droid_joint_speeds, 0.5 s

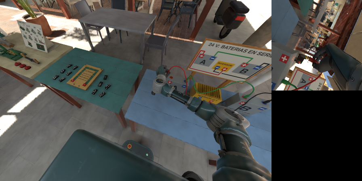R joints 59 22 -87 92 -19 -70 14, 668 -11 1027, 76 -59 -27, 62 79 1, 9, tips 15 32 124, 24 56 126, 7 54 125, -10 42 56, -22 42 51. Torso joints 813. Base. Head 22 57. Camera 120 25 1522, 51 21 -84, 38 -93 0

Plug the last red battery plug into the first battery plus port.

[0.08, 0.20, -0.11, -0.20, -0.37, 0.52, 0.18, 1.00, 0.000, 0.000, 0.000, 0.000, 0.000, 0.000, 0.000, 0.000, 0.000, 0.000, 0.000, 0.000, 0.000, 0.000, 0.000, 0.001, 0.000, 0.000, 0.000, 0.00, 0.00]
